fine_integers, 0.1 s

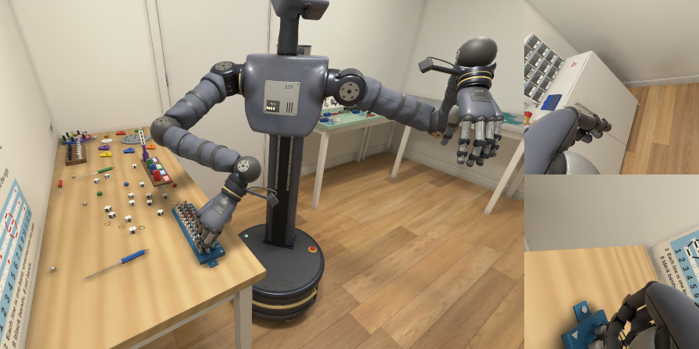R 550 -91 40, -3 -32 -95, 97 -23 4, 0, tips 17 42 107, 20 52 108, 6 44 68, -10 41 61, -21 40 55. L 390 459 320, 0 0 -100, -100 0 0, 96, tips 15 12 123, 21 -106 124, 4 -106 125, -13 -107 122, -28 -104 102. Base. Camera 1032 164 530, -86 -21 -47, -25 97 3
55042,-9145,4042,22712,17830,-3300,0,1728,4172,10679,1959,5212,10825,609,4361,6777,-952,4117,6056,-2115,4049,5481,38974,45923,31984,22209,-22218,4,9600,1504,1200,12308,2111,-10566,12423,398,-10620,12530,-1254,-10691,12154,-2815,-10437,10222,0,0,0

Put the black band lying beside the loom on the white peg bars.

54799,-8958,4086,22306,17509,-4684,0,1805,4540,10480,1994,4844,10655,605,4372,6846,-965,4100,6099,-2081,3974,5511,38971,45916,31991,22206,-22217,11,9600,1504,1200,12308,2111,-10566,12423,398,-10620,12530,-1255,-10691,12154,-2815,-10437,10222,4,-1,-3
